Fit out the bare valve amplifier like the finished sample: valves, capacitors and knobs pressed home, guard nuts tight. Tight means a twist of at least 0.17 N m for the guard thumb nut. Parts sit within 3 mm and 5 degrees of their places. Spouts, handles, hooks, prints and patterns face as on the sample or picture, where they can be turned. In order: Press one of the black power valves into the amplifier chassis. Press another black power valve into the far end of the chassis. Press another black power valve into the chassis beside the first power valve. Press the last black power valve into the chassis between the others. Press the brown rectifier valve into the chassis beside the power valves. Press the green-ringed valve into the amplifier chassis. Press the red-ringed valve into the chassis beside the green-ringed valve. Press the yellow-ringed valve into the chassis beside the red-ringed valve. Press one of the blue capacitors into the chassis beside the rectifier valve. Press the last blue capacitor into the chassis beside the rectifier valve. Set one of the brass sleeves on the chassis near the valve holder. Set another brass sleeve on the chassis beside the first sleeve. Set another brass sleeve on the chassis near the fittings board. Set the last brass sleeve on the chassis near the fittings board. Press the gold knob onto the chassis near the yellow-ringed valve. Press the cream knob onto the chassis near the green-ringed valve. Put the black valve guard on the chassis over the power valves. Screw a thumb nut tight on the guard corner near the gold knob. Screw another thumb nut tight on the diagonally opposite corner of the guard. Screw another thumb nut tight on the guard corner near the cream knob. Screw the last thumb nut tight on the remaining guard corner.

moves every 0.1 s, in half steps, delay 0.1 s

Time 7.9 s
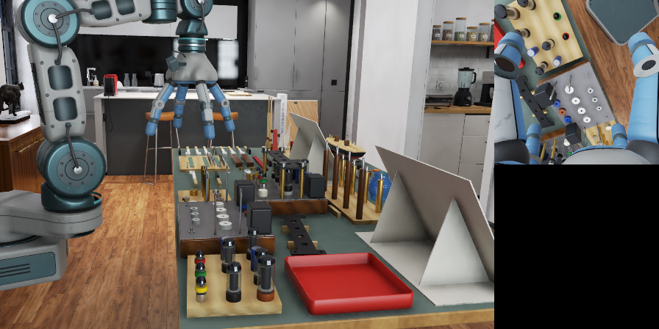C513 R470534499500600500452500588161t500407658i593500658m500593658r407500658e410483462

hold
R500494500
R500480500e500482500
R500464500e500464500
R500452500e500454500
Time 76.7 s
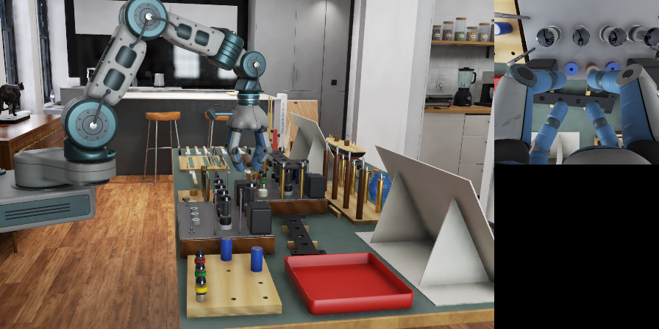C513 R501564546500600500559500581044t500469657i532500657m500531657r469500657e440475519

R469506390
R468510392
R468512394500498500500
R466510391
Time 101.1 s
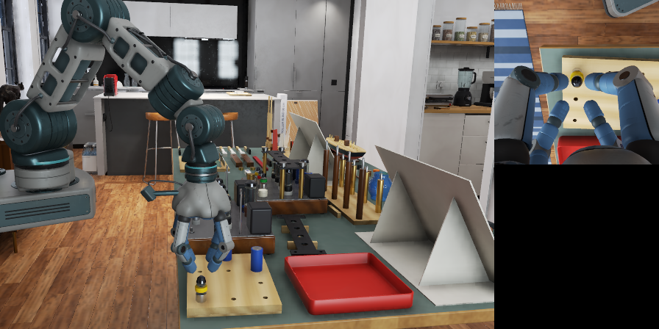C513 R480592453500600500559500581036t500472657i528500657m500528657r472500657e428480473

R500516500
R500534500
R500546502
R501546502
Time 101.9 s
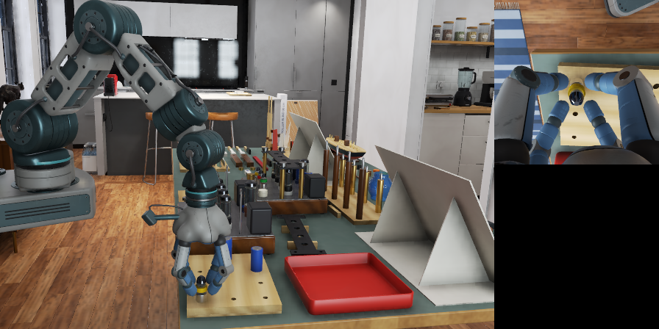C513 R480604454500600500559500581036t500472657i528500657m500528657r472500657e435485471

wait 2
Rt500504500i495500500m500495500r504500500
hold
Rt500504500m500495500r505500500
Rt500505500i495500500m500495500r505500500
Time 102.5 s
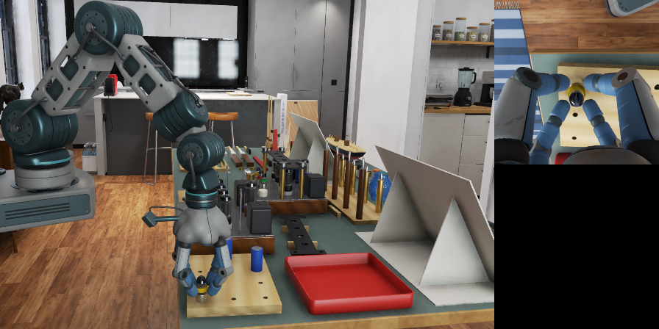C513 R480605454500600499559500581030t500475657i525500657m500524657r474500657e435485471

Ri495500500m500495500r505500500
Rt500505500i495500500m500495500r505500500
Rt500505500i495500500m500495500r505500500
Rt500501500i499500500m500499500r501500500
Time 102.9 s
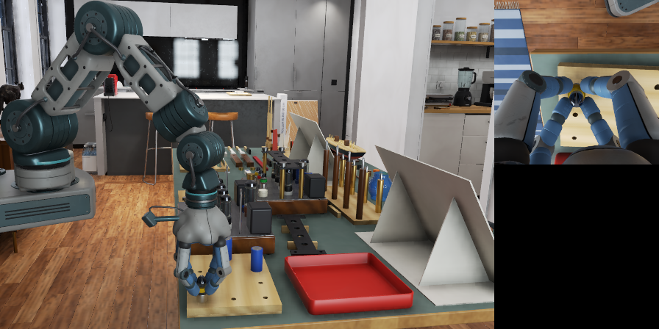C513 R480604454500600499559500581020t500480658i520500658m500519658r480500658e435485471

Rt500512493i480500489m500480489r519500490
Rt500524484i463500474m500463473r536500475
Rt500532476i454500460m500453459r545500461
Rt500531478i455500461m500454460r544500462
Rt500530479i455500462m500455461
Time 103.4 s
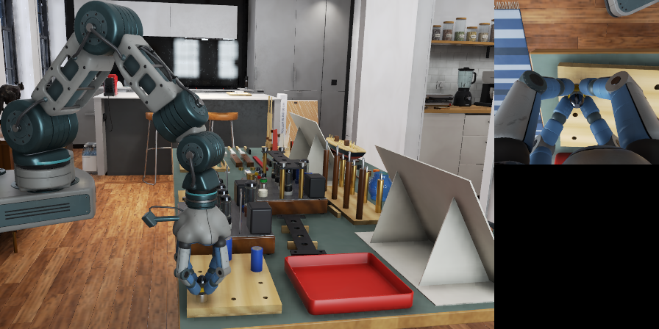C513 R480605454500600500559500581016t500483656i518500657m500518657r483500657e435485471

Rt500525484i461500469m500460468r538500470
Rt500521488i466500477m500465476r533500478
hold
Ri466500476m500465475r533500477
R500486500
R500462502e476488505
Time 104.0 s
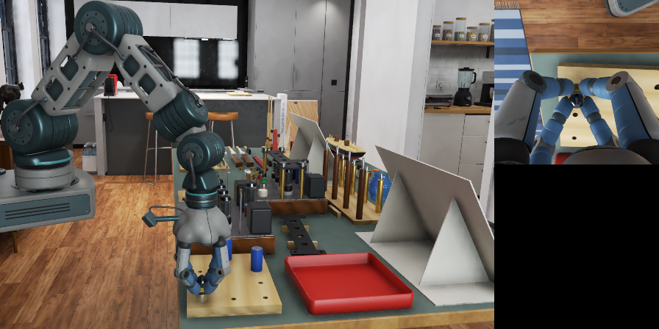C513 R480604454500600500559500581017t500482656i518500657m500518657r482500657e435485471

R498436508
R495412519
R494408542502498500500t500523486i464500474m500463473r535500475
R492418568t500526484i460500469m500459468r539500470
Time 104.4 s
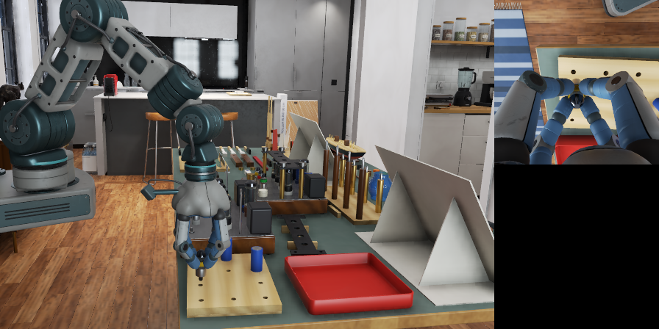C513 R479589456501600499559500581017t500482656i518500657m500518657r482500657e428479474

R487438587t500528481i457500464m500456463r542500465
R486458602t500530480i455500462m500455461r544500463
R485474607500498502500
R484484609
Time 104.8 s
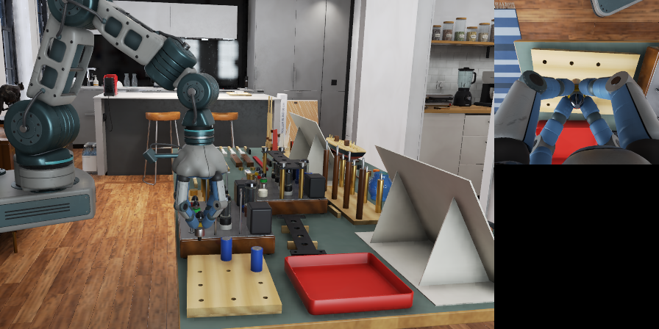C513 R477577475501600500558500582016t500483656i517500657m500517657r483500656e418472483

R484488611
R484488611502498500500
R484486611
R484486611502498500500
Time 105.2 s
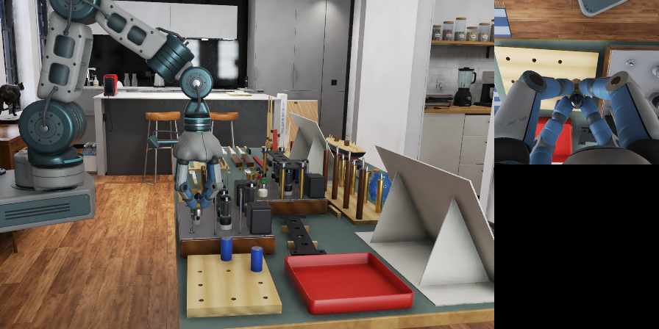C513 R473575499501600499557500582016t500483656i517500657m500517657r483500656e414469492

R484488609
R484488609501498502500
R484486609
R486486612502498500500
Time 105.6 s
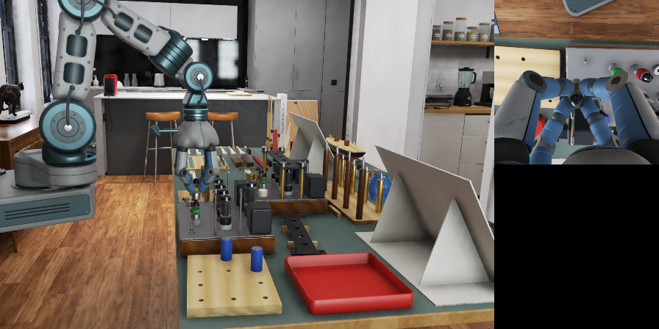C513 R470572522500600500556500583016t500483656i517500657m500517657r483500656e413468499

R486488612
R486488610500498500500e523504534
R485498607
R483516605502498500500
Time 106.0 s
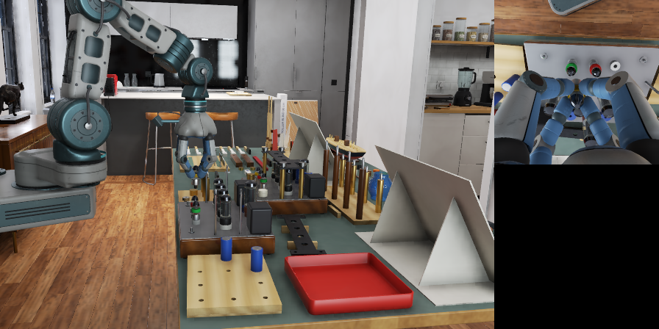C513 R467569546500600499555501583016t500483656i517500657m500517657r483500656e417468506

R487542596t500527482i458501463
R491568574
R494576544
R497568520
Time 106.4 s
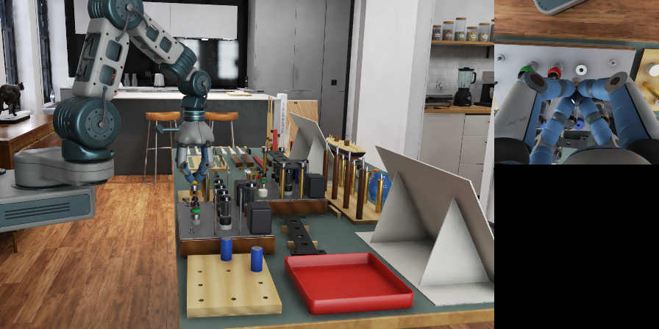C513 R464580564500600499555501584012t500484655i515500656m500516656r484500656e425470519

R499546504
hold
Rt500525484i460501467m500459465r539501467
R500500498500498500500t500520488i466501475m500465473r533501475
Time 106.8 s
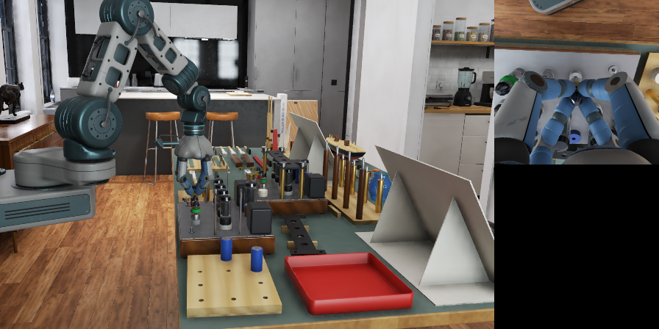C513 R464588565500600500555500584012t500484655i516500656m500516656r484500656e430473526

Rt500518490i468501478m500467476r531501478
Ri468501477r531501478
R500500500i468501477r531501478
R502504500
R502508500
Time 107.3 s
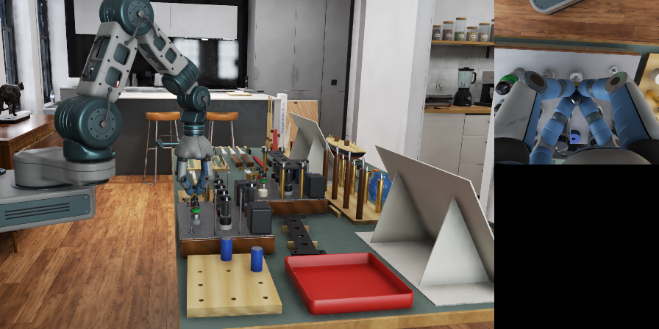C513 R464588565500600500554500584013t500484655i516500656m500516656r484500656e430473526

R500510500
R500512500
R500516500
R500518500
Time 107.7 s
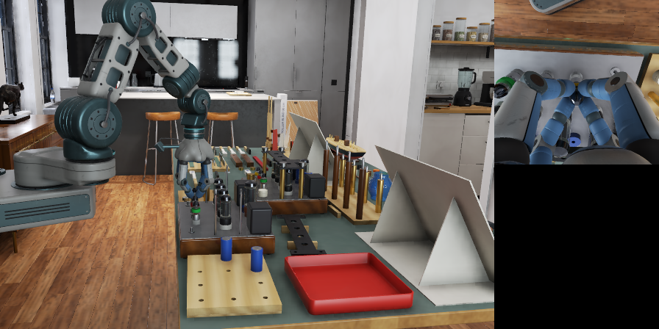C513 R464590565500600500554500584013t500484655i516500656m500516656r484500656e431473527

R500520498
R500524498t500519489i466501475m500465474r533501476
R500532498t500524484i463500471m500462470r537500471
R502534499t500527481i459500466m500459466r540500467
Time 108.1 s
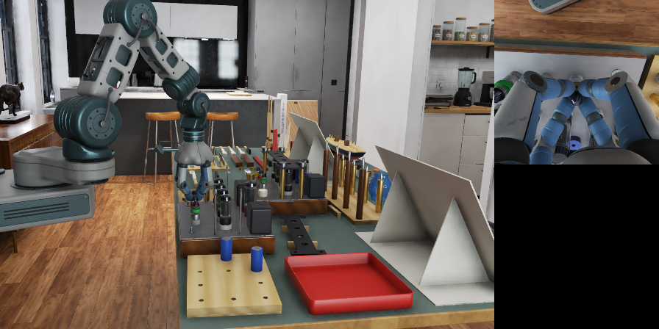C513 R464592565500600501554499584013t500484655i516500656m500515656r484500656e432474528

R502534500t500528480i458500464m500458463r541500464
R502528500r541500465
R502518499m500458464
R502512499
R502508500
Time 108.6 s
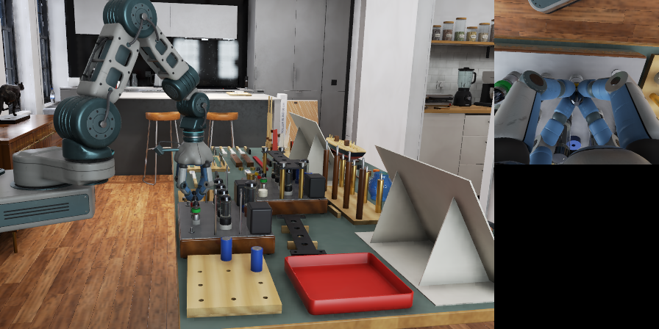C513 R464592565500600501554499584012t500484655i515500655m500515656r485500655e432474528

R502506500
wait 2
R502502500
R502498500
hold
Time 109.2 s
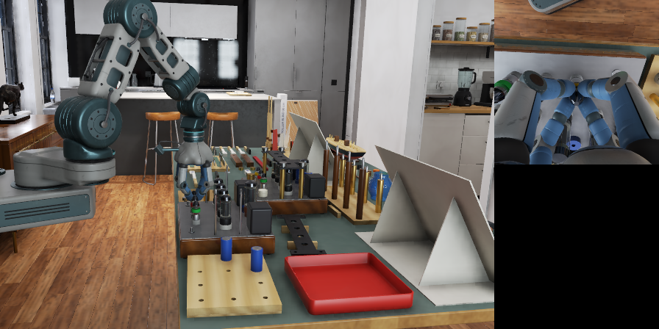C513 R464592565500600500554500584012t500484655i515500655m500515656r485500655e432474527

hold
Rt500522486i466500475m500466474r533500475
Rt500508496i487500493m500487493r512500493
Rt500499500i501500500m500501500r499500500
R502498500t500497500i503500500m500503500r497500500
Rt500497500i504500500m500504500r497500500
hold
